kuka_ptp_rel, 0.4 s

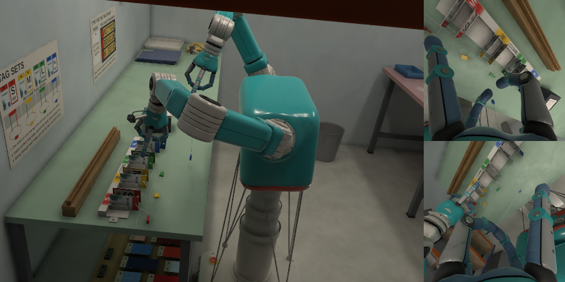R joints 152 35 -87 99 -51 73 96, 305 65 334, 31 15 -94, -95 7 -31, 0, tips 0 -6 111, 85 0 118, 0 6 111, -84 0 118. L joints 115 71 -89 119 -73 69 68, 435 178 186, 21 -17 -96, 98 -2 22, 13, tips 0 13 111, 95 0 109, 0 -14 111, -96 0 109. Torso joints 315. Base. Camera 228 1302 788, 0 -89 -46, -100 -5 8

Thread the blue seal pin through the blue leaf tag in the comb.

R: PTP_REL {A1 -0.17, A2 -2.47, A3 0.97, A4 -2.05, A5 -1.15, A6 -0.62, A7 -2.52}
L: GRIP(13.6)
